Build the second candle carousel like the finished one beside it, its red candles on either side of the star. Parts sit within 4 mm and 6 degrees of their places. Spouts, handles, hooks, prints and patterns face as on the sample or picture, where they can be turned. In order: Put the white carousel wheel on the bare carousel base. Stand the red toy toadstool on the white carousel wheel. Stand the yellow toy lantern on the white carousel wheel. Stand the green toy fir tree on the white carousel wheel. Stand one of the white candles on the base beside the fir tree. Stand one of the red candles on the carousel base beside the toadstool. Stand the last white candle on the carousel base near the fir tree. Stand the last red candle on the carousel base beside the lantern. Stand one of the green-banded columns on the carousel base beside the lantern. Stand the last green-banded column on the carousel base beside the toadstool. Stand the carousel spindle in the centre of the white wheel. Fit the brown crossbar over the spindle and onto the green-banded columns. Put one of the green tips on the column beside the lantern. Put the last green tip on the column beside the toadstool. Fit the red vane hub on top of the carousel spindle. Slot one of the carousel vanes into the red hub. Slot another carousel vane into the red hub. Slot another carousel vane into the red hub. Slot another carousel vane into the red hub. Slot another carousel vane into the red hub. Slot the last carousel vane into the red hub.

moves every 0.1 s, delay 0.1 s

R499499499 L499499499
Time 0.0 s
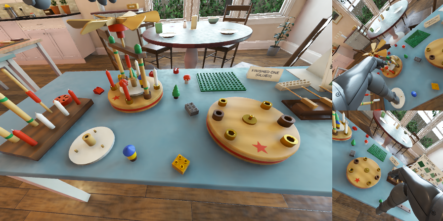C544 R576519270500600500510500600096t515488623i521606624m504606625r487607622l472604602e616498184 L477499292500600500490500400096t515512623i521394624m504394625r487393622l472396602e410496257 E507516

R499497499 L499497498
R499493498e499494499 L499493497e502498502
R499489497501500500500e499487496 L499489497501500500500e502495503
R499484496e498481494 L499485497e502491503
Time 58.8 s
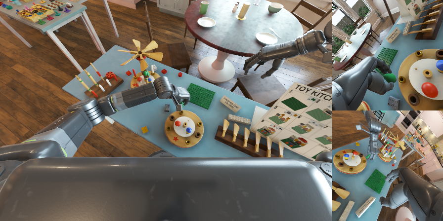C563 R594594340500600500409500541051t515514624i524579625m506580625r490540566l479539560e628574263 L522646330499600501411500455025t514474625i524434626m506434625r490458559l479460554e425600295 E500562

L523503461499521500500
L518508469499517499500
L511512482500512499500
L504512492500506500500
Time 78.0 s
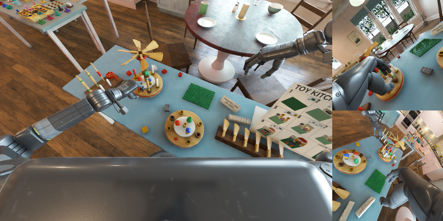C563 R594594340500600500409500541051t515514624i524579625m506580625r490540566l479539560e628574263 L460634343524591535449542425030t515475624i524431625m506431625r490460566l478461560e379593255 E500562

L448501523494483503500
L449501523492483504500
L451501523490484504500
L453502522489484504500
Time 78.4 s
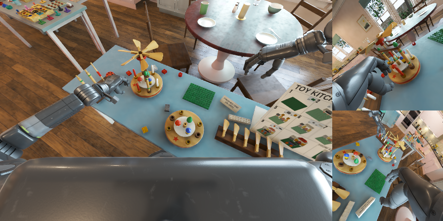C563 R594594340500600500409500541051t515514624i524579625m506580625r490540566l479539560e628574263 L438635353512594532468534412030t515475624i524431625m506431625r490460566l478461560e376589254 E500562

L454503522488485503500
L454504522488485502500
L453505522488484502500
L452507522489484501500
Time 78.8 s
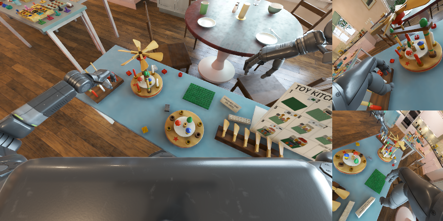C563 R594594340500600500409500541051t515514624i524579625m506580625r490540566l479539560e628574263 L418636361503599517488517402030t515475624i524431625m506431625r490460566l478461560e376585260 E500562

L451509523491484500500
L453512521493484500500
L459514518495485500500
L470516513497489500500
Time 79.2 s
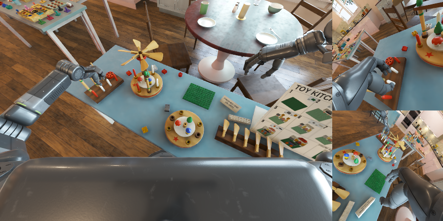C563 R594594340500600500409500541051t515514624i524579625m506580625r490540566l479539560e628574263 L398641370501600503511503401030t515475624i524431625m506431625r490460566l478461560e380586268 E500562

L483517507499493501500
L493513502501496501500
L498507499
L499502499
